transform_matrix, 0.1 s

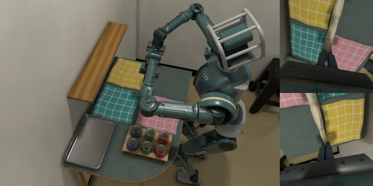R 442 -225 931, 17 0 -99, 99 1 17, 2. L 436 -26 933, 18 0 -98, -98 -2 -18, 9. Base. Camera 239 955 2064, 14 -61 -78, -97 -26 2
right matrix: -0.009 0.985 0.171 0.442 1.000 0.010 -0.002 -0.225 -0.003 0.171 -0.985 0.931; gripper: 0.002
left matrix: 0.018 -0.983 0.183 0.436 -1.000 -0.019 0.001 -0.026 0.003 -0.183 -0.983 0.933; gripper: 0.009
base: 0.000 0.000 0.000

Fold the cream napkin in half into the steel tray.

right matrix: -0.009 0.978 0.210 0.467 1.000 0.010 -0.002 -0.208 -0.004 0.210 -0.978 0.935; gripper: 0.000
left matrix: 0.018 -0.975 0.221 0.459 -1.000 -0.019 0.001 -0.009 0.003 -0.221 -0.975 0.937; gripper: 0.005
